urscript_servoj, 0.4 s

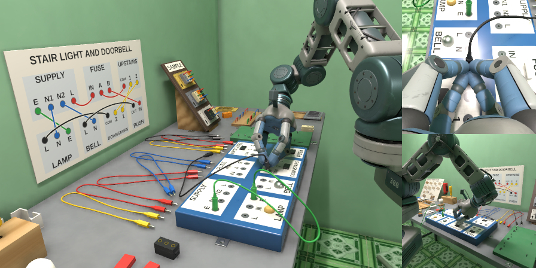R joints 0 96 47 102 -59 65 32, 363 -217 70, 43 62 -65, 32 -78 -54, 2, tips 0 -13 157, 13 0 158, 0 8 157, -10 0 157. Torso joints 572. Base. Camera 651 449 396, -16 -93 -33, -98 18 -5
servoj([0.0003, 1.6721, 0.8152, 1.7833, -1.0329, 1.1351, 0.5500])
rq_move(252)
set_thumb([0.000, -0.013, 0.157])
set_index([0.013, 0.000, 0.158])
set_middle([0.000, 0.008, 0.157])
set_ring([-0.010, 0.000, 0.157])
set_torso([0.572])
set_base([0.000, 0.000, 0.0000])

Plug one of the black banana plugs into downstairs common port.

servoj([0.0352, 1.6521, 0.8195, 1.7675, -1.0468, 1.1517, 0.5566])
rq_move(255)
set_thumb([0.000, -0.001, 0.150])
set_index([-0.008, 0.000, 0.146])
set_middle([0.000, -0.011, 0.145])
set_ring([0.008, 0.000, 0.146])
set_base([0.000, 0.000, -0.0002])
